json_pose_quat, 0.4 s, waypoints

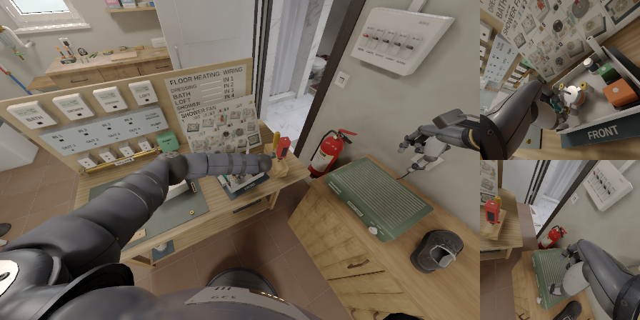R 470 -400 387, 0 0 -100, 99 -14 0, 37, tips 15 11 124, 15 82 126, 6 44 74, -10 40 66, -22 39 60. L 560 86 72, -11 18 -98, -63 -77 -7, 3, tips 15 -34 125, 16 -60 125, 6 -43 71, -10 -41 63, -21 -39 57. Base. Head 8 50. Camera 127 10 717, 64 9 -77, 14 -99 0
{"right": {"position": [0.470, -0.400, 0.387], "rotation": [0.001, 0.756, 0.654, 0.001], "gripper": 0.037, "thumb": [0.015, 0.011, 0.124], "index": [0.015, 0.082, 0.126], "middle": [0.006, 0.044, 0.074], "ring": [-0.010, 0.040, 0.066], "little": [-0.022, 0.039, 0.060]}, "left": {"position": [0.560, 0.086, 0.072], "rotation": [0.069, -0.937, 0.331, 0.083], "gripper": 0.003, "thumb": [0.015, -0.034, 0.125], "index": [0.016, -0.060, 0.125], "middle": [0.006, -0.043, 0.071], "ring": [-0.010, -0.041, 0.063], "little": [-0.021, -0.039, 0.057]}, "base": [0.000, 0.000, 0.000], "head": [0.138, 0.873]}

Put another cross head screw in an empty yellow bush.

{"right": {"position": [0.470, -0.401, 0.387], "gripper": 0.036, "index": [0.015, 0.083, 0.126], "little": [-0.022, 0.039, 0.059]}, "left": {"position": [0.559, 0.086, 0.072], "gripper": 0.007, "thumb": [0.015, -0.031, 0.125], "index": [0.015, -0.063, 0.125], "middle": [0.006, -0.043, 0.074], "ring": [-0.010, -0.040, 0.066], "little": [-0.021, -0.039, 0.060]}}
